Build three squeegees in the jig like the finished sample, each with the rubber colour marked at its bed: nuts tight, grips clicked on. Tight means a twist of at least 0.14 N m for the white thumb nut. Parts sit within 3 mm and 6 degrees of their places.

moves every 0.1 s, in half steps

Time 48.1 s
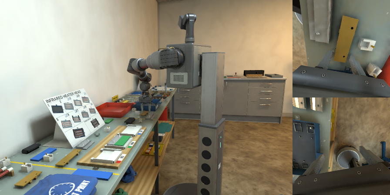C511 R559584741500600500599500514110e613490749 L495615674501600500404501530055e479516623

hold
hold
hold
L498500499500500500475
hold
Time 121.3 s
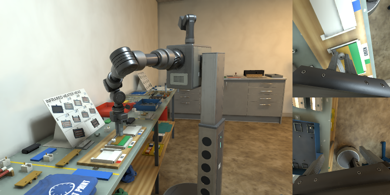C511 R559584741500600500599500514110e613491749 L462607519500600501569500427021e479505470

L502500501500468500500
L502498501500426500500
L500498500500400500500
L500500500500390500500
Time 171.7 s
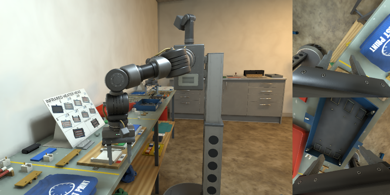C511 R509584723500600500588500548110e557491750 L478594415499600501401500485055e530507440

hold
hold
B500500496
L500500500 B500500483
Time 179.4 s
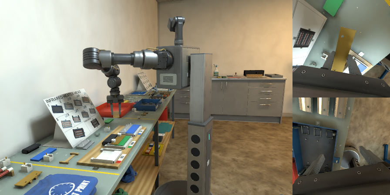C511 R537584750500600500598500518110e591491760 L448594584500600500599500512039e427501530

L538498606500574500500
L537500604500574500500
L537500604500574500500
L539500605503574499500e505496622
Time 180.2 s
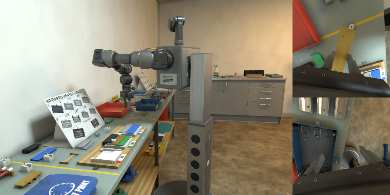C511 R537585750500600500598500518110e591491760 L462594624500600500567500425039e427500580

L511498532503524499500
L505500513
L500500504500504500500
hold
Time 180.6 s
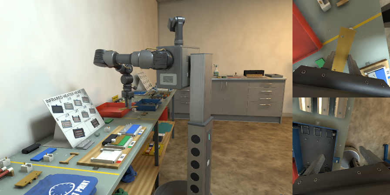C511 R537584750500600500598500518110e591491760 L463594627500600500560500420039e428500584

hold
hold
B500500503
B500500511
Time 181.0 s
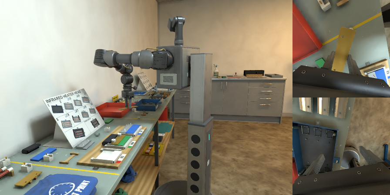C511 R536585750500600500598500518110e591491760 L463594626500600500561500421039e428500584

B500500524
R496498498 L499500497 B500500536
B500500547
L498500495 B500500557
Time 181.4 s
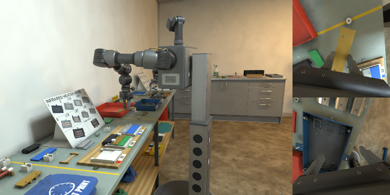C511 R518584745500600500595500530110e575491762 L461594614500600500570500428039e431500570

R497500496 B500500565
B500500571
B500500575
B500500577
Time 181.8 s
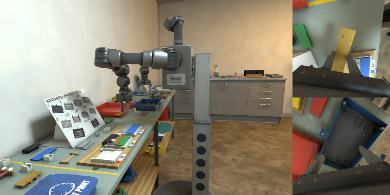C511 R489585731500600500587500550110e541491760 L461594590500600500584500445039e440500542

B500500577
B500500574
B500500570
B500500563
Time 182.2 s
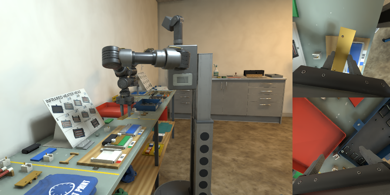C511 R462584710500600500574500567110e506491750 L466594567500600500594500465039e457500515

B500500555
B500500547
R501500503 B500500535
B500500522
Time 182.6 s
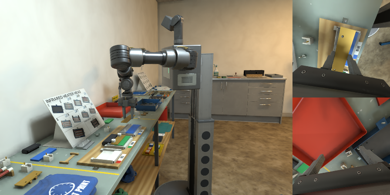C511 R449584696500600500565500576110e486491740 L471594554500600500597500477039e471500500

R503500504 L500498504 B500500510
R505500504
R503500504
hold
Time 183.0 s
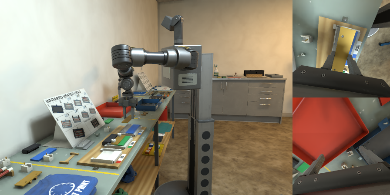C511 R449585696500600500564500577110e484491738 L472594554500600500598500478039e472500499

hold
hold
L501526498
L502548501
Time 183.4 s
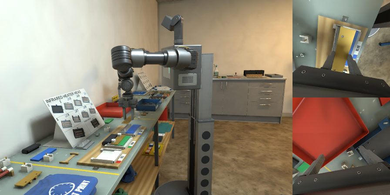C511 R449584695500600500564500577110e484491739 L472597554500600500598500478039e472501499

L502552501
L500538500
L503520499
L503506499
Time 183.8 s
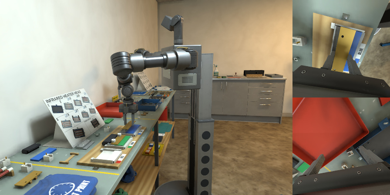C511 R449584695500600500564500577110e484491739 L472604554500600500598500478039e472508500

hold
L500500500
hold
L500502500
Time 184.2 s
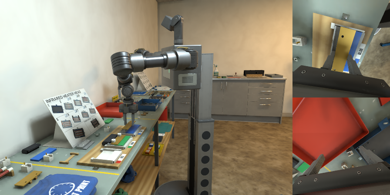C511 R449584696500600500564500577110e484491739 L472604554500600500598500478039e472508500

L500506500
L500510500
L500510500
L500510500
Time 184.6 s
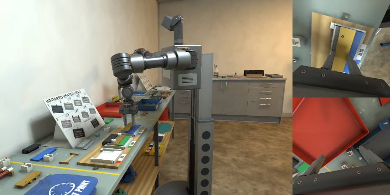C511 R449584695500600500564500577110e484491739 L472606554500600500598500478039e472510500

L500510500
L500510500
L500510500
L500510500
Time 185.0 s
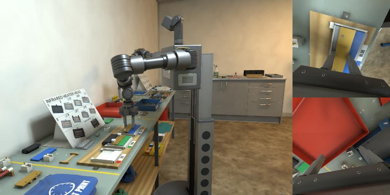C511 R449584695500600500564500577110e484491739 L472608554500600500598500478039e472512500

L500508500
L500506500
hold
hold
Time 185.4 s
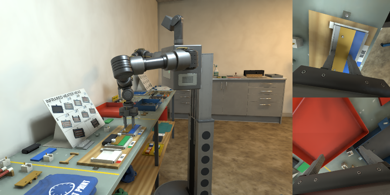C511 R449584695500600500564500577110e484491739 L472609554500600500598500478039e472513500

R510514527500494500460 L500502500500500500514
R521528559500488500460 L500502500500500500505
R531542590500482500460
R534546607500476500500 L492496503
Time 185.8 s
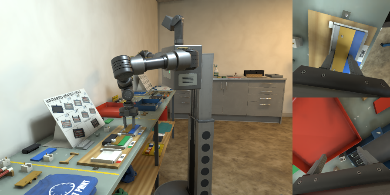C511 R454590708500600500556500583089e492496745 L472609554500600500598500478044e472513500

R538536617500474500460 L499474502
R544520622500476500460 L498446499
R547506622502476501471 L492420489
R547500622502476501500 L485410480500498500500
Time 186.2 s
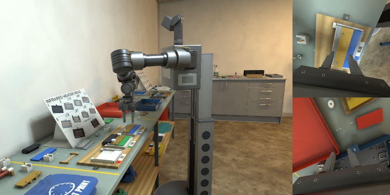C511 R462594734500600500540500592038e512504754 L470597553500600500598500478044e472505499

R544498622502476501500 L473418472e516426470
R541500623500476500500e569518513 L465438466e520430476
R540500625501476498500e556504509 L468458469e516442481
R542500626503476499500e541496506 L479472479e511460490
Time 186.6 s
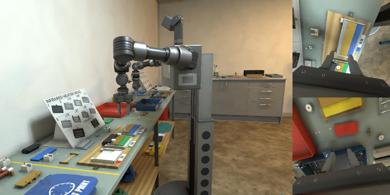C511 R471595759500600499524501597038e528509757 L465586547500600500598500479044e476491493

R539498623502476501500e529490505 L492488489e504480500
R541498623502476501500e514482502 L497496496e502492501
R541500623502476501500
R538504622502476501500
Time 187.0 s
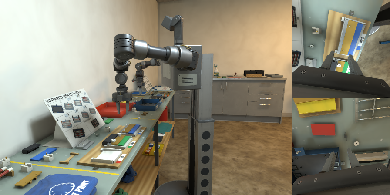C511 R481595785500600499508501600038e531506758 L464584546500600500598500479044e476488493

R529526598502474501500
R520548569503474499500
R511552538503480499500
R500542513502486501500
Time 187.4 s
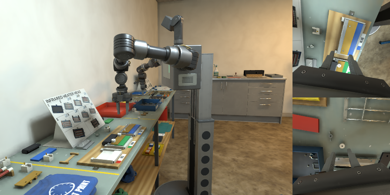C511 R485603798500600500492500600038e524508757 L464585546500600500598500479044e476488493

R497524501
R499508497
hold
hold
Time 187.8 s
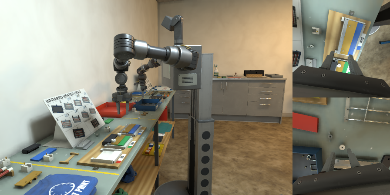C511 R485605797500600500490500600038e523509757 L464585546500600500598500479044e476488493

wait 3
R498498499
hold
R498500499
hold
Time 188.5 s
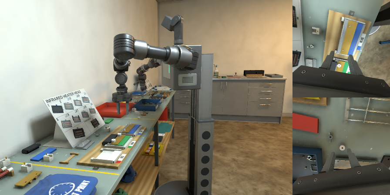C511 R484605797500600500490500600038e523509757 L464585546500600500598500479044e476489493

hold
hold
R501526503
R501552507
R499558506
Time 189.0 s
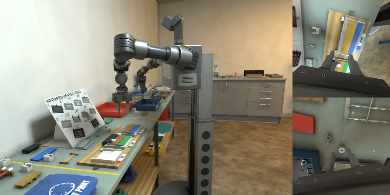C511 R484612798500600500490500600038e520510756 L464584546500600500598500479044e476489493

R499544502
R500526500500500500500
hold
hold
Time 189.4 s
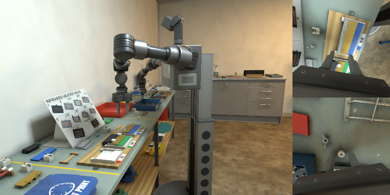C511 R484617798500600500490500600038e516513755 L464585546500600500598500479044e476488493

hold
R500500500500500500474
hold
hold
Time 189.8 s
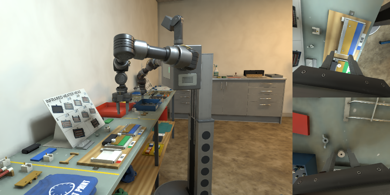C511 R484617798500600500490500600030e516513755 L464585546500600500598500479044e476489493

hold
hold
R500500500
hold
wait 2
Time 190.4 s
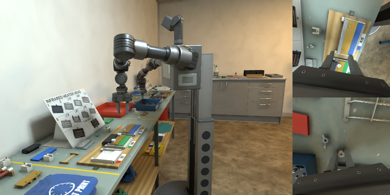C511 R484617798500600500490500600021e516513755 L464585546500600500598500479044e476488493

R500464500500498500500 L507500472500492500500
R499428497500494500500 L516500443500482500500
R500398482500488500500 L525500410500474500500
R499392460500482500500 L532500391500468500500
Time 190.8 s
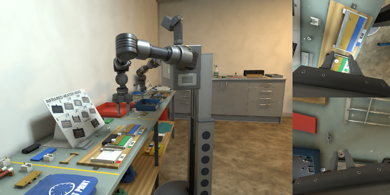C511 R484605798500600500486500599021e523508757 L466585536500600500599500490044e482489483

R494422424501472498500 L534500381500464500500
R485464391499464497500 L534500381500462500500
R480490373498460499500 L531500382500462500500e592500413
R479498366498460499500 L530498381500462500500
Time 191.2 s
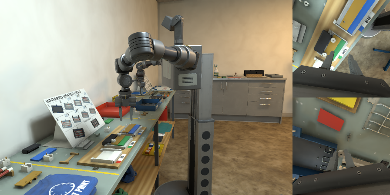C511 R481594778500600501463499593021e534505758 L473585511500600500599500516044e500490463

R482500365498460499500 L531498382498462499500
R483500364498458499500 L533500383498464499500
R482500365498458499500 L530500395500468500500
R480502364498458499500 L525500410500472500500
